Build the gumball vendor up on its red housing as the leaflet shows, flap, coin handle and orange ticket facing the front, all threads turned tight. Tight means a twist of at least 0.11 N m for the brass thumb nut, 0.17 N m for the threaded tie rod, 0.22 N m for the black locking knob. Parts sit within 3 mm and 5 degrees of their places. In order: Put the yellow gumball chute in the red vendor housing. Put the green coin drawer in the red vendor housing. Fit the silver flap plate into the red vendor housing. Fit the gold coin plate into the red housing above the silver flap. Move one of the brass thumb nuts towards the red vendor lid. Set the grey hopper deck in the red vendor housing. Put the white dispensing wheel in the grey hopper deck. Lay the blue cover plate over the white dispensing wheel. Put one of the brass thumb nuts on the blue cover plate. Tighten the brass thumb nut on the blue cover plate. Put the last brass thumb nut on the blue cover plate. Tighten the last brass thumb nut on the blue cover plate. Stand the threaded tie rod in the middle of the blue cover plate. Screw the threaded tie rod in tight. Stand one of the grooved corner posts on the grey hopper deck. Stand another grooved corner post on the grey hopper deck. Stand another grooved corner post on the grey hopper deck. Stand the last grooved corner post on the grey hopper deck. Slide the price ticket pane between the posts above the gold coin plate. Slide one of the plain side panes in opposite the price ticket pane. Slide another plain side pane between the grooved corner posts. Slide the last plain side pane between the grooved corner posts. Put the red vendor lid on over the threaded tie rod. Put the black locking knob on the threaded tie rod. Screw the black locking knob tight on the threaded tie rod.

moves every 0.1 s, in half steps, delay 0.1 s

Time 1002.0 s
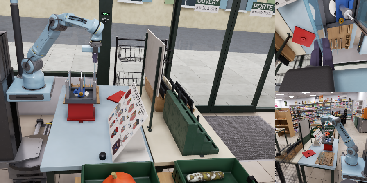C525 R447623593500600498401500484003e381578641

R500510500
R500508500
hold
hold
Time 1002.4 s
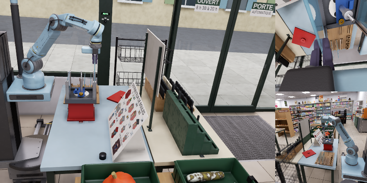C525 R447625593500600498401499484003e381578641

R500500500
hold
R500502500
R500516500e495498494
R500532500
R499544498
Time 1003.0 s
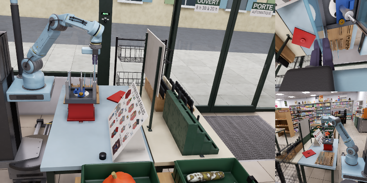C525 R447628593500600498401500484003e380578641

R500552500
R500554500
R500554500502500499500
R499554498
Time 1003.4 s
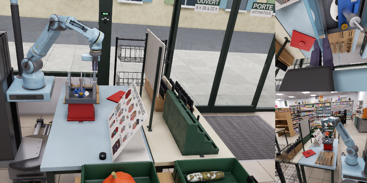C525 R447639593500600498401500484003e381579641

R500552497
R502542499
R500530500
R500520500
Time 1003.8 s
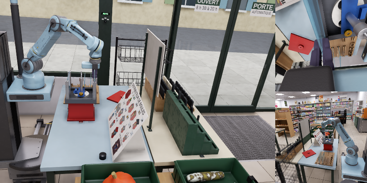C525 R447649593500600499401500483003e383580640

R500512500
hold
hold
hold
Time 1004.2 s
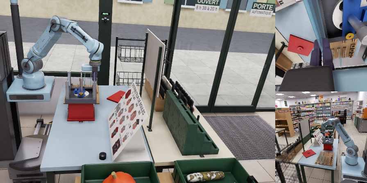C525 R447652593500600499401500483003e383580640

R500500500500500500510
R500500500500500500506
hold
hold
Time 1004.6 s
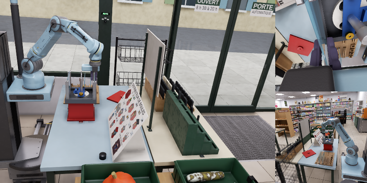C525 R447652593500600499401500483013e383580640

R503492500
R504478502
R504456505
R499432508
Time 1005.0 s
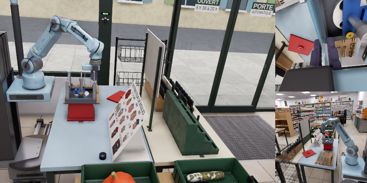C525 R448648593500600499401500483012e383580640

R492436533
R484466570
R478498596500498503500
R477514599
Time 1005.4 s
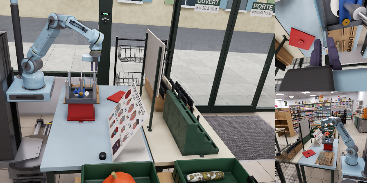C525 R446638604500600499401500483012e376573648

R476520600500500503504
R476522603
R477522605
R476522603
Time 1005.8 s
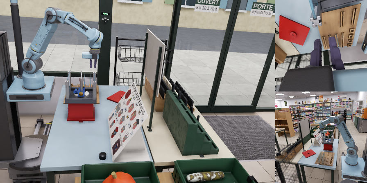C525 R441643626499600499401499483016e368568658

R476520600
R477520599500500503500
R477522602
R477522602
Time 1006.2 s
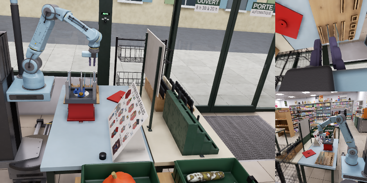C525 R436648648498600498401498483016e362565665

R476524600
R476528600
R478536593
R480548581500500503500
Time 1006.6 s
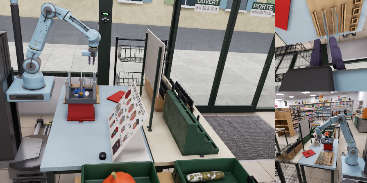C525 R431653670498600498401498483016e359565671

R485558566
R491566548
R492568528
R496572517
